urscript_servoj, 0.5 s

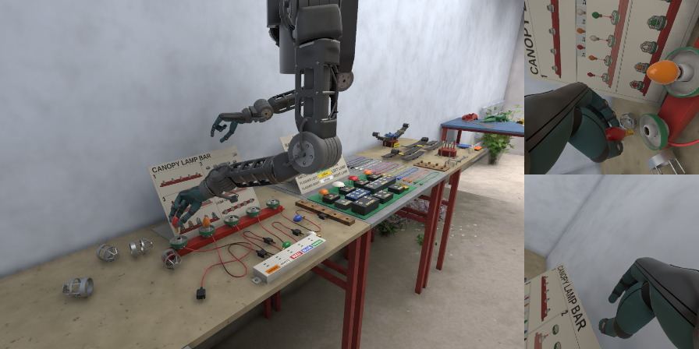R joints -59 23 7 134 -4 -2 22, 318 -273 327, 57 10 -81, 80 15 58, 16, tips 15 25 125, 15 69 126, 7 44 74, -10 40 66. L joints -5 10 -45 83 -54 -38 12, 436 66 119, 56 48 -67, -63 78 3, 19, tips 15 -30 124, 23 -63 125, 6 -64 125, -10 -44 56. Torso joints 671. Base. Camera 189 993 588, -4 -95 -32, -100 5 -2
servoj([-1.0379, 0.3935, 0.1268, 2.3466, -0.0633, -0.0414, 0.3780]) # right
rq_move(212) # right
set_thumb([0.015, 0.025, 0.125]) # right
set_index([0.015, 0.069, 0.126]) # right
set_middle([0.007, 0.044, 0.074]) # right
set_ring([-0.010, 0.040, 0.066]) # right
servoj([-0.0857, 0.1798, -0.7819, 1.4494, -0.9368, -0.6658, 0.2140]) # left
rq_move(204) # left
set_thumb([0.015, -0.030, 0.124]) # left
set_index([0.023, -0.063, 0.125]) # left
set_middle([0.006, -0.064, 0.125]) # left
set_ring([-0.010, -0.044, 0.056]) # left
set_torso([0.671])
set_base([0.000, 0.000, 0.0000])

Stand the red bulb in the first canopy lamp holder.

set_thumb([0.015, 0.024, 0.124]) # right
set_index([0.015, 0.068, 0.125]) # right
servoj([-0.0801, 0.1869, -0.7832, 1.3875, -0.9862, -0.5960, 0.2792]) # left
rq_move(244) # left
set_thumb([0.016, -0.041, 0.121]) # left
set_index([0.023, -0.058, 0.124]) # left
set_middle([0.006, -0.059, 0.124]) # left
